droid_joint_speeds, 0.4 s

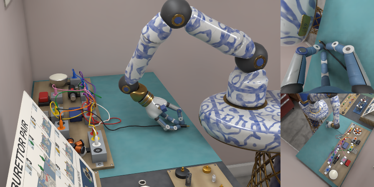R joints -20 54 -22 107 18 73 -14, 310 19 826, -75 1 -66, 66 -1 -75, 18, tips 0 -21 147, 15 -4 142, -14 -4 142. Torso joints 539. Base. Camera 407 1186 1476, 4 -91 -41, -100 -4 1

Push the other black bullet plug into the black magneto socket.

[0.00, 0.00, 0.00, 0.00, 0.00, 0.00, 0.00, 0.92, 0.000, -0.033, -0.003, -0.062, -0.037, -0.045, 0.062, -0.036, -0.045, -0.002, 0.000, 0.000, 0.000]
